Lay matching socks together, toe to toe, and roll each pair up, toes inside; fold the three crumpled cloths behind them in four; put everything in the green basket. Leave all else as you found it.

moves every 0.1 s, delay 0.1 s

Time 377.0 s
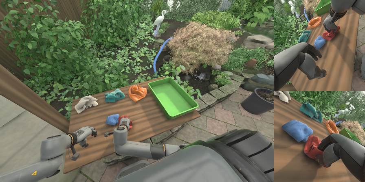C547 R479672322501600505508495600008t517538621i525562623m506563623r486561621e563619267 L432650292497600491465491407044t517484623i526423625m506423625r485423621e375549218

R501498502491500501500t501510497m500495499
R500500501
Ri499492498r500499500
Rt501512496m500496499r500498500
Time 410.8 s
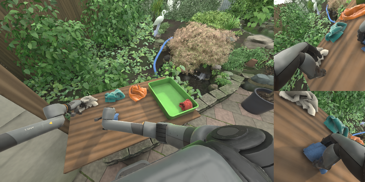C547 R450676342503599487474513596038t517518624i526573625m506573625r485574621e538611290 L397652346501600508489508401040t517481623i526425625m506425625r485424621e379558244

Rt501514497i499491498m500494498r501493500
Rt501512498m500495499r501494499
Rt500506499i500496500m500496500r500496499
Rt500499501i500499501r500496500
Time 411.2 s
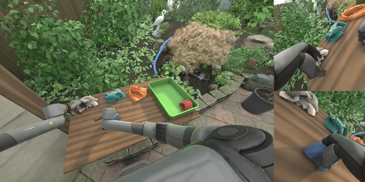C547 R450676342503599487474513596021t518529622i525565623m506567624r486565621e538611290 L397652346501600508489508401040t517481623i526425625m506425625r485424621e379558244

Ri500501501r500498500
Rt499496501i500502501m500501501r500503500
Rt499499501
Ri500502500
R500499500
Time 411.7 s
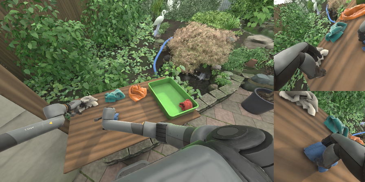C547 R450676342503599487474513596025t517525624i525567625m506568625r486567621e538611290 L397652346501600508489508401040t517481623i526425625m506425625r485424621e379558244

R500498500r500501500
R501495500499500500500
R501493500
R501491500499500499500
